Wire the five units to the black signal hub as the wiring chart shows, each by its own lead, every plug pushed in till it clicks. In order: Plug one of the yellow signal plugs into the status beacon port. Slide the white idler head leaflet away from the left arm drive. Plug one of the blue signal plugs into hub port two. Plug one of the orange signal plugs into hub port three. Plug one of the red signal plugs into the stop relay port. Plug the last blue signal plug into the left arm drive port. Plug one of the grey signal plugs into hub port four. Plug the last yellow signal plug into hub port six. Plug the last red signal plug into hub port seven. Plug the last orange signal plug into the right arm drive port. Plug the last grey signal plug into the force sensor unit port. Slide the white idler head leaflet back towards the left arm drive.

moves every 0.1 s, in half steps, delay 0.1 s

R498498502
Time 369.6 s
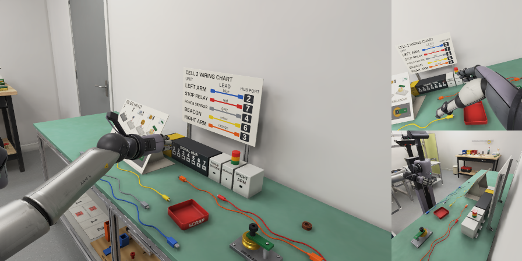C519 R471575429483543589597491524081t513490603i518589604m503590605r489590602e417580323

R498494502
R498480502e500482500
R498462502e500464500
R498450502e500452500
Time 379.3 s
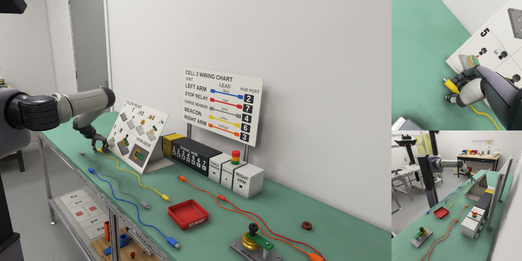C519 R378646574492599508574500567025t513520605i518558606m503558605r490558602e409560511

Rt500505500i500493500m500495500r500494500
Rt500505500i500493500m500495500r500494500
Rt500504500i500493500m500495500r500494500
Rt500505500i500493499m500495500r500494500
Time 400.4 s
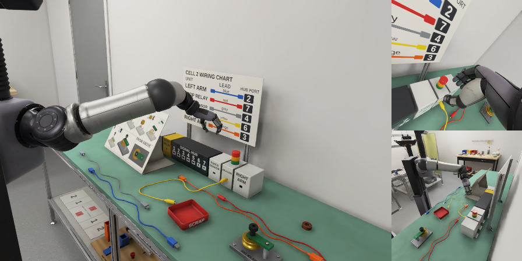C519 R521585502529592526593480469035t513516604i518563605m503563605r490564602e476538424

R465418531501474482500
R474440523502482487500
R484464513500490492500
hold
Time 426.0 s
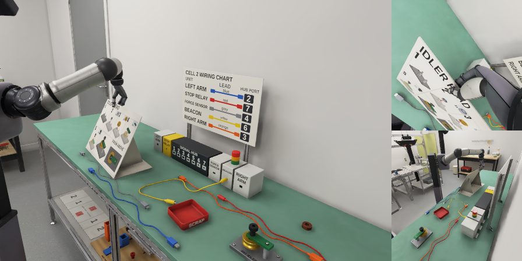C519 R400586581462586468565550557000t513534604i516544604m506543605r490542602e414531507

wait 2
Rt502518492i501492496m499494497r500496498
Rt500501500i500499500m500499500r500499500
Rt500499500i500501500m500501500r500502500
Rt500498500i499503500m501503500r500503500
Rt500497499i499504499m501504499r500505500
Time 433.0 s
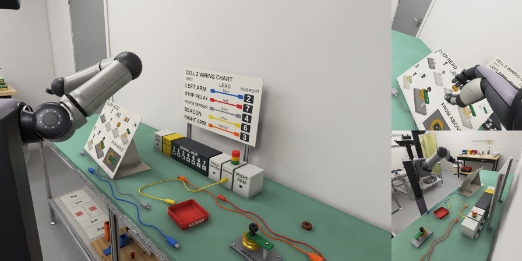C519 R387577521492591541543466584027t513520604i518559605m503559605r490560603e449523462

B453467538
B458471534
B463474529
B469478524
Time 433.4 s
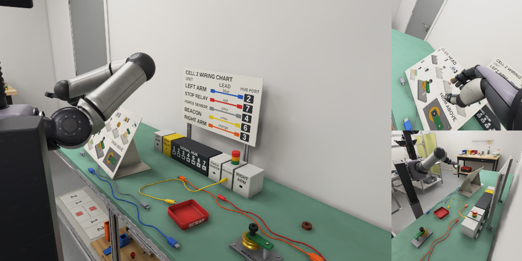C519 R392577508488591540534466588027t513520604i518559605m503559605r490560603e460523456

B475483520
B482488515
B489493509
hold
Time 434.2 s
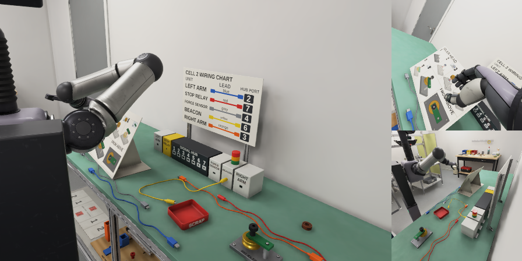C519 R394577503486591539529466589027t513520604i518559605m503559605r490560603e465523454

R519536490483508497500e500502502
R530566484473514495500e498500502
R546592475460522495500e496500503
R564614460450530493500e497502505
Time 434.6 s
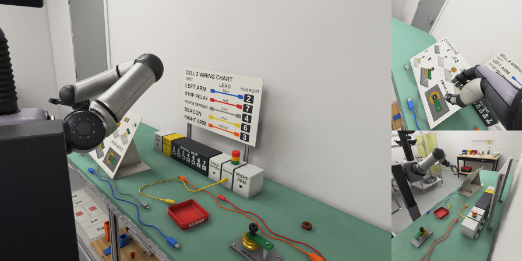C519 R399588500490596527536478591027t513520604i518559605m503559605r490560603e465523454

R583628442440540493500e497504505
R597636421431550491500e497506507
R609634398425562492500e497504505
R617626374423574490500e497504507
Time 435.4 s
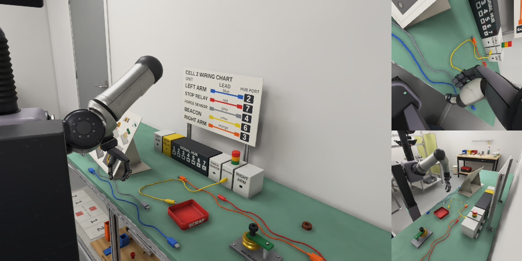C519 R437629458485585450593530522027t513520604i518559605m503559605r490560603e464525456

R582524340445630466500e498502502
R568508355453634458500e498502502
R558500375462636450500e496500503
R552496397471636442500e498498500
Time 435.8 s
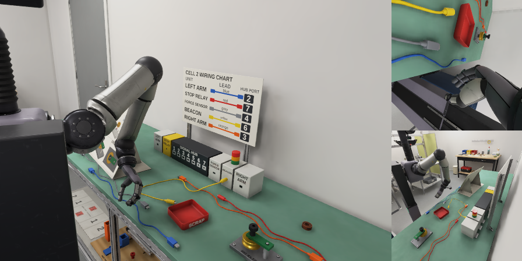C519 R449632431459575449581503441027t513520604i518559605m503559605r490560603e464525456

R552496417478632437500e500498498
R555496433485624432500e500498498
R561496448491616429500e500496498
R568496459494606426500e498494498
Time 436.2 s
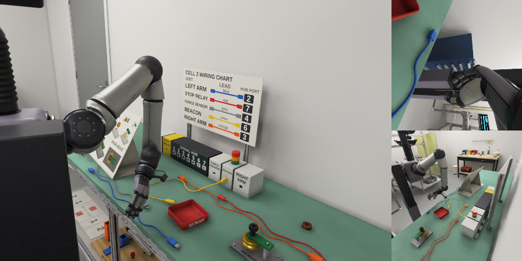C519 R459632419461588473510476404027t513520604i518559605m503559605r490560603e464524456

R571494466497596427500e497494496
R574492470497584431500e497496496
R572488472498574437500e498496498
R567486475500562445500e498496498
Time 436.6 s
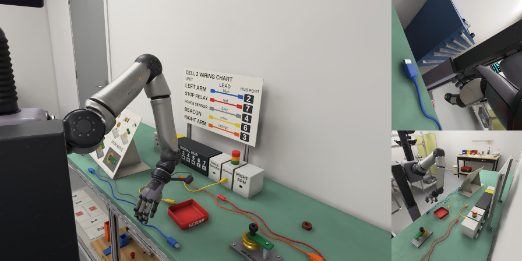C519 R473631414490599486449483416027t513520604i518559605m503559605r490560603e463523455

R557486479500548455500e498496498
R544488484502536465500e498498498
R530490488501524475500
R515492493499514486500
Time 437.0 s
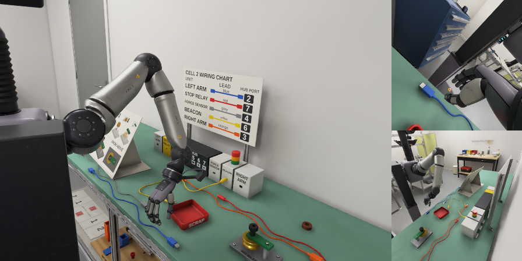C519 R483629411510599486427498432027t513520604i518559605m503559605r490560603e463523455

R506496497
R500498498500500498500
hold
hold
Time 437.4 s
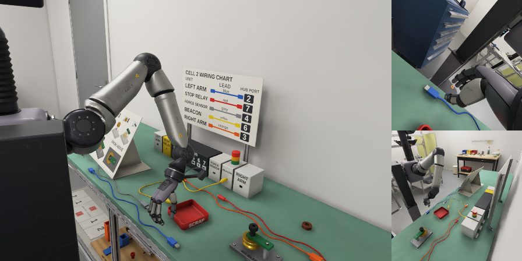C519 R484629410513598486425500434027t513520604i518559605m503559605r490560603e463522455

hold
hold
hold
R498500502
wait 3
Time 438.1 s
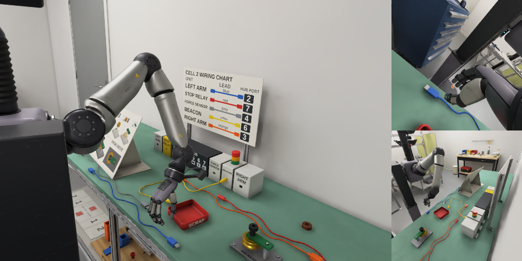C519 R484629410513598486425500433027t513520604i518559605m503559605r490560603e463522455

R504510497e505514507
R509524492e515530514
R516542489
R520552486
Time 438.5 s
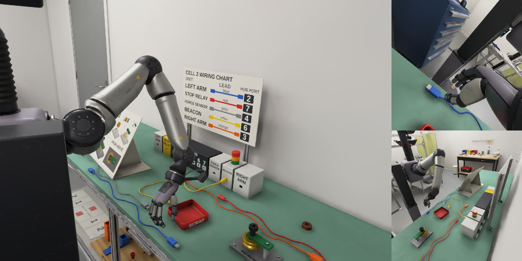C519 R485633409513598486425500433027t513520604i518559605m503559605r490560603e465527456

R518554486
R512550490
R505542495
R500536498
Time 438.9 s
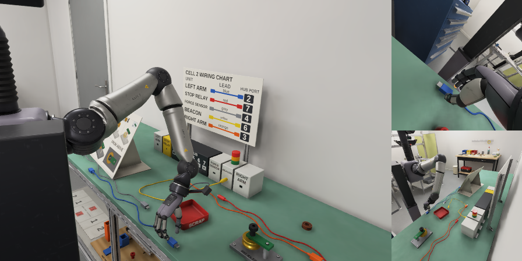C519 R488642408512598486425500433027t513520604i518559605m503559605r490560603e472535456

R498526498
R498518498
hold
R498504500
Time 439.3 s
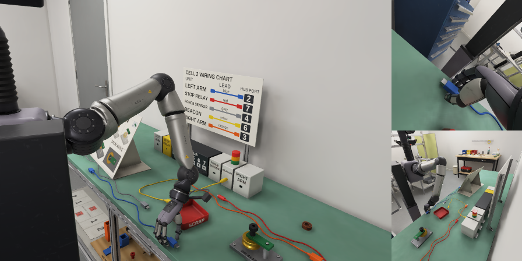C519 R488646407512598486425500433027t513520604i518559605m503559605r490559603e474538456

hold
hold
Rt500504500i500497500m500496500r499495500
Ri500496500m500495500r499494500
Rt500504500
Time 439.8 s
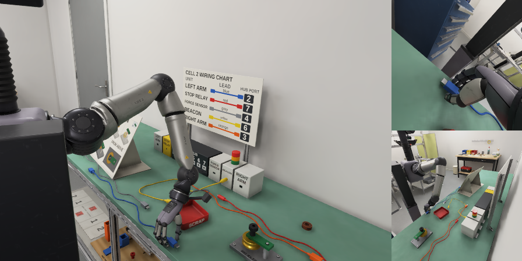C519 R488646407512598486425500433024t513521604i518557605m503558605r490558603e474538456

R500500502t500504500i500496500m500495500r500494500
Ri500496500m500495500r500494500
Rt500503500i500496500m500495500r500494499
Rt500499500i500496500m500501500r500493499
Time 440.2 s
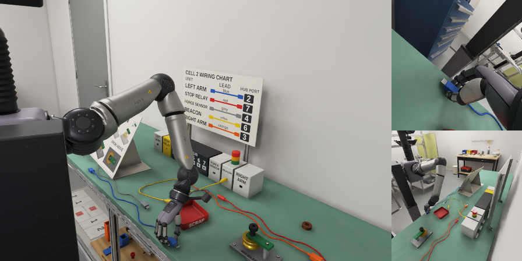C519 R488646407512598486425500433015t513525604i518553605m503552605r489551603e474538456

Rt500502500i500499500m500499500r500497500
Rt501509498i500497499m500497499
R498500500t501516495i500494497m500495498
Rt501517494i499492497m500494498
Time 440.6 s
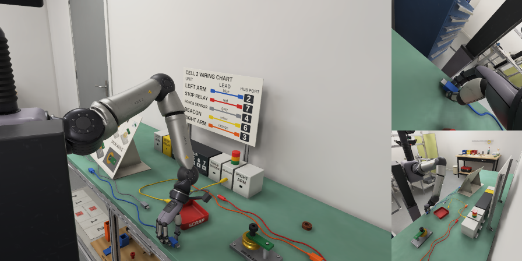C519 R488646407512598486425500433014t513526605i518552605m503552605r489547602e474538456

Ri499490497m500493498r500499500
hold
hold
hold
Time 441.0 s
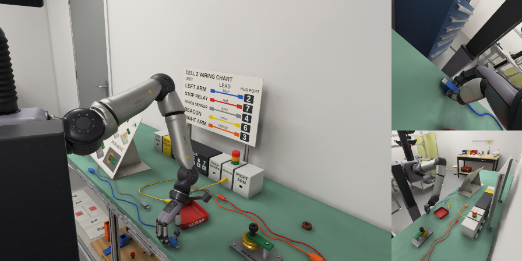C519 R488646407513598486425500433012t513527604i517552605m503551605r489547603e474538456

R498492500
R498480500
R498462500
R498448500t500513496i500492497m501495497
R496438499502500498500t500510497i500493498m501495498
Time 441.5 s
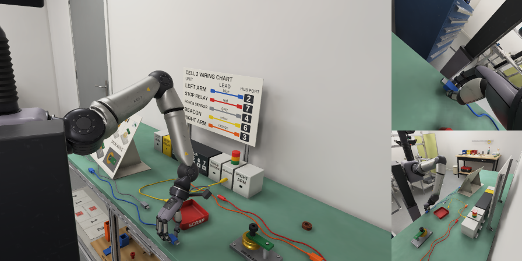C519 R488640408513598486425500433012t513527604i517552605m503551606r489547603e471534456

R496436499505500493500
R495438497508500488500
R495444497514498485500
R493454495517498483500
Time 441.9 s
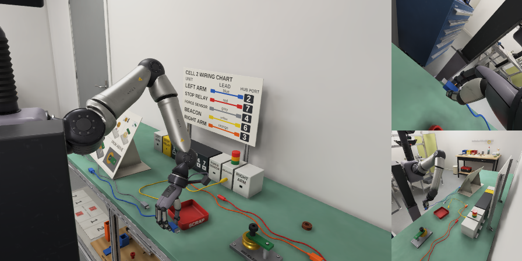C519 R488630407518598491426508433013t513526604i517552605m504551606r489547603e464524456

R493466495517498483500
R493476495514498485500
R495484497508498490500
hold
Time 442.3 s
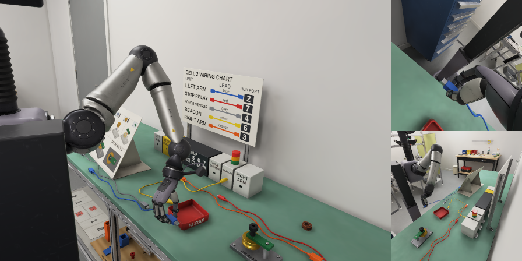C519 R487625407527596500428520433012t513526604i517552605m504551606r489547603e460516451

R498496500502500498500
hold
hold
hold
B503500501
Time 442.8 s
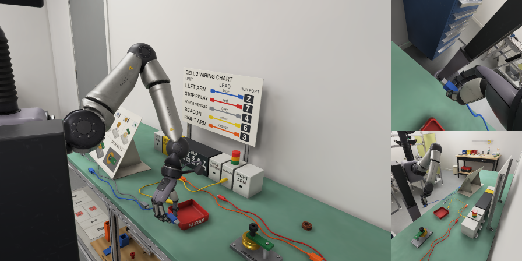C519 R487624407528596500428521434012t513526604i517552605m504551606r489547603e460516451

B512500503
B524501506
B536502509
B547502512
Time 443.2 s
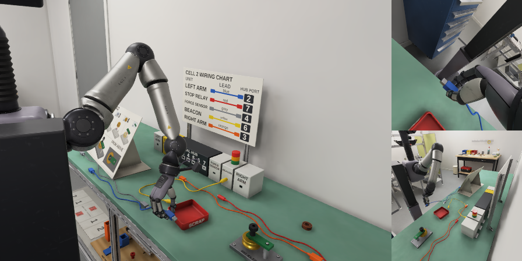C519 R484625413528596501429521433012t513526604i517552605m504551606r489547603e457516456

B556502514
B562503516
B565503517
B565503517
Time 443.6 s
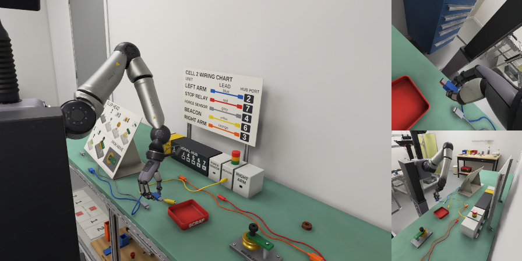C519 R468624442528596502433521429013t513526604i518552605m504551606r489547603e437516484

B563503516
B558503514
B550502513
B540502511
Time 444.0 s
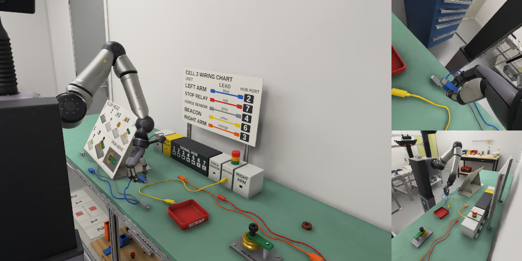C519 R452624467528596503436521426013t513526604i518552605m504551606r489547603e420516508

B529502508
B516501504
hold
hold
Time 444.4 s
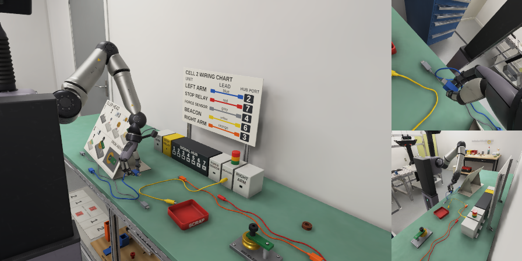C519 R446624475528596503437521425012t513526604i518552605m504551606r489547603e414516515

hold
hold
hold
hold
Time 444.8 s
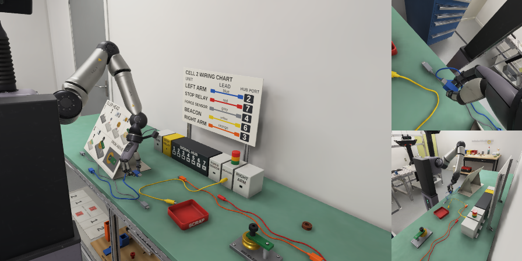C519 R447624475528596504437521425012t513526604i518552605m504551606r489547603e414516515

hold
hold
R502498500498494500500
R509496502498488498500
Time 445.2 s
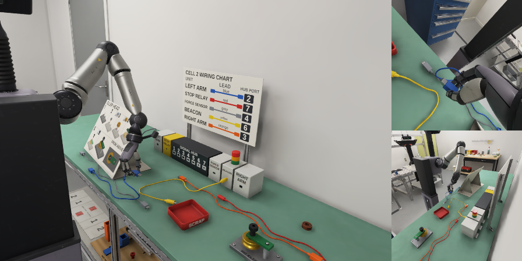C519 R447624475528596504437521425012t513526604i518552605m504551606r489547603e414516515

R518494507495478497500t499510497
R526494509493472495500
R530492511489464496500
R535492512489460494500t501512496r500499500
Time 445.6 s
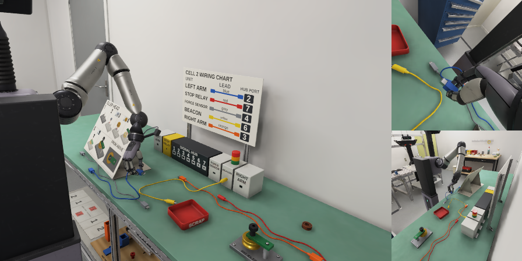C519 R451624476529596504448520417013t513526604i517551605m504551606r489547603e412517517

R537492511487458494500
R536492509487458494500
R537490511487456494500
R537490511489456494500
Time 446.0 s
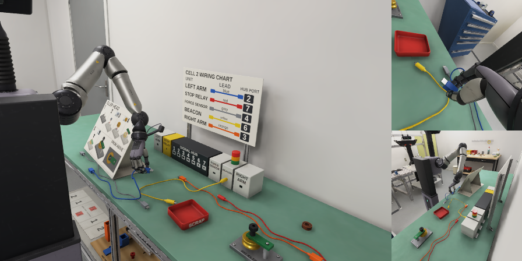C519 R458622478531595504475513404012t513526604i517551605m504551606r489546603e408520522

R537490511489458494500
R537492511487458494500
R537492511486458492500
R537492511486458492500
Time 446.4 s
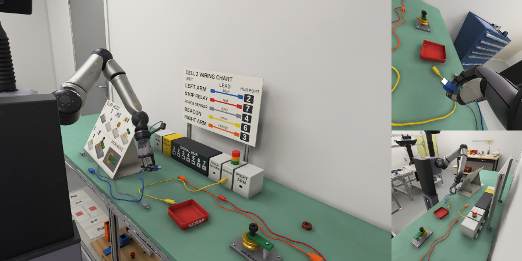C519 R465621480533594505498506400012t513526604i517551605m504551606r489546603e405523524

R536490509486458492500
R536490509487458494500
R537490511487458494500
R539492511486458492500
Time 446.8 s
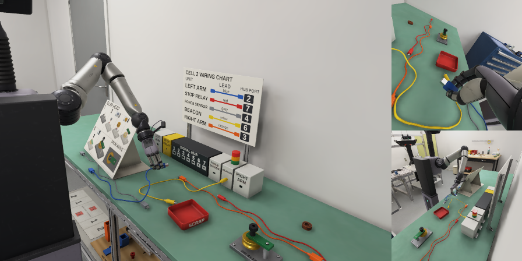C519 R472620482535594507527497404012t513526604i517551605m504551606r489546603e403528528

R537492511484458493500
R537492511484458493500
R537490511484458493500
R537490511484458493500
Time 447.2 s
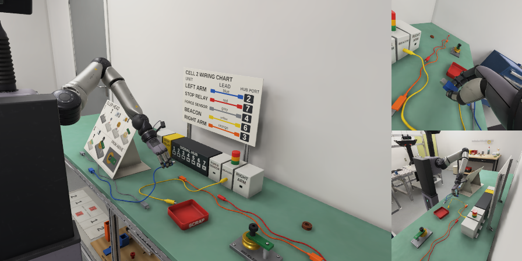C519 R480618485537593507551486415012t513526604i517551605m504551606r489546603e402534530

R536490509484458493500
R536490509484458493500e505542513
R536490509484458493500e507544513
R537490511484458493500e510546510
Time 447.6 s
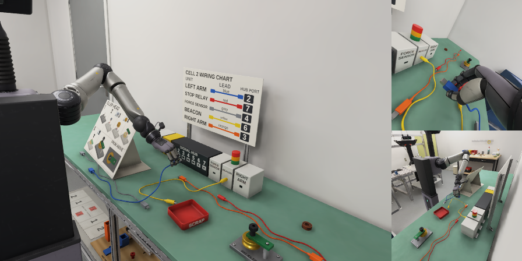C519 R486617486539592507568477430012t513526604i517551605m504551606r489546603e402538532

R537492511484460493500e510546510
R537492511484460493500e516548507
R539490511484460493500e519548505
R537490511484460493500
